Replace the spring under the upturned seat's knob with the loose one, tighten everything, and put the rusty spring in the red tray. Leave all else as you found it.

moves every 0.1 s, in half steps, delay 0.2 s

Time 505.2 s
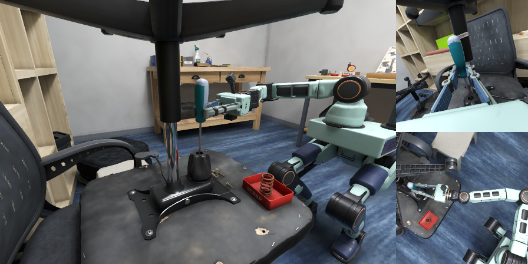C519 R504528370433500426426500567021e589531502

R502502495500550500500
R501502493500550500500
R501502493500548500500
R499502494500544500500
R500500496499536498500
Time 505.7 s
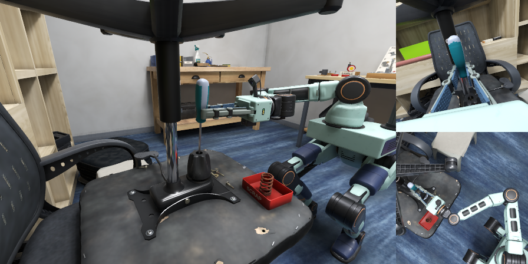C519 R505528369407500464464500593021e577536482

R500494496499520498500
R501490497500502500500
R501488502501480502500
R499492507499462503500
R500494509499448503500
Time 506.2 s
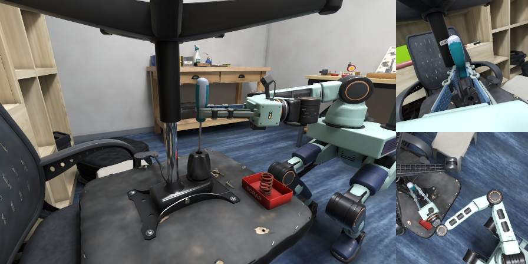C519 R506527368401500488488500599021e570536464

R500498509499440503500
R499500507500436500500
R498500510500434500500
R497500508500436500500
R493500508500436500500
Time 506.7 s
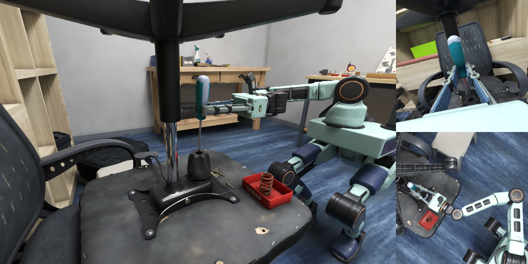C519 R505526370417498445445500583021e584533494

R491498509500436500500
R490498507502436499500
R490498503502436499500
R489498501502440499500
R491496500502444499500
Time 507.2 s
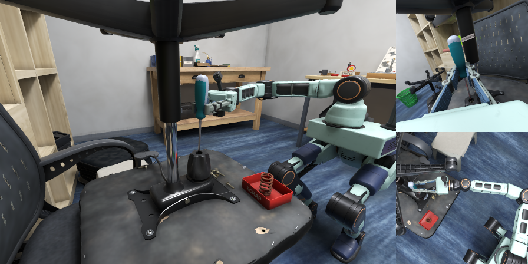C519 R503525372464498407407500536021e589526502

R494496497502450499500
R495496496503458501500
R498498496503472501500
hold
hold
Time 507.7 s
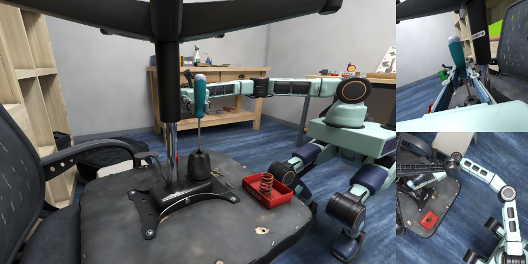C519 R501524372513500401401500487021e572521476

R501512502500508500500
R499520503500514500500e516520543
R500514500e513516529
R502506495
R502504499
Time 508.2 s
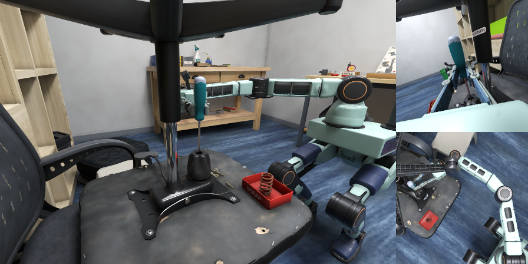C519 R501527372513500401401500487021e572523476

R501504506
R501504502
R503500496502502499500
R503502496502512499500
R503504501499522498500
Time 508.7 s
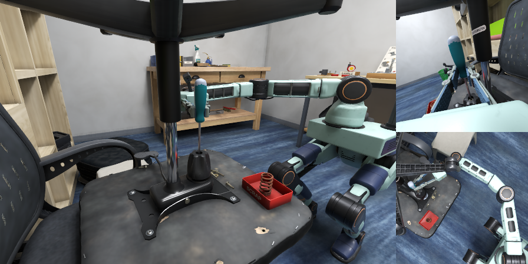C519 R501528372512500401401499488021e573524478

R504504503497536499500
R507504501500546500500
R507504501500548500500
R506506499500548500500
R505506497500548500500
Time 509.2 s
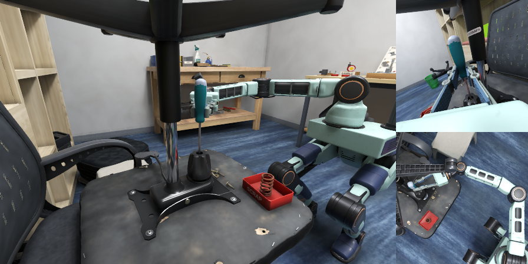C519 R502527371486500401401500514021e582524494

R507506496502550499500
R505504497502550499500
R504504495500550500500e495524491
R504504495500548500500
R503504494500550500500
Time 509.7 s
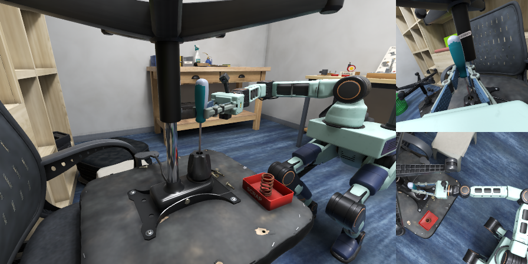C519 R504527370442500418418500558021e590528503

R502504495500550500500
R501502493500548500500e445512418
R499502494500550500500
R501502493500552500500
R499502494500552500500
